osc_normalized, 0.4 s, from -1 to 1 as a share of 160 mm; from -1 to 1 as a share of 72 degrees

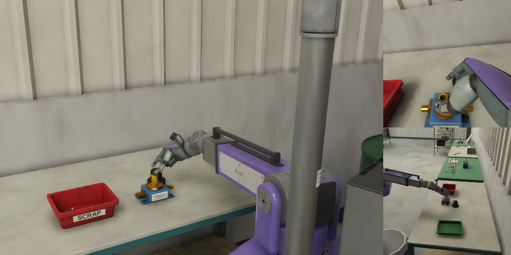R 746 -186 117, 39 58 -72, 83 -56 0, 30, tips 15 13 122, 15 81 123, 6 35 83, -8 31 76, -18 32 69. Camera -368 817 759, 65 -70 -31, -73 -68 1

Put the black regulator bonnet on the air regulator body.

[0.212, -0.209, -0.019, -0.178, 0.099, 0.043, 0.18, 0.000, 0.000, 0.000, 0.000, 0.007, 0.000, 0.001, 0.006, 0.018, 0.006, -0.002, 0.006, 0.000, 0.000, 0.000]
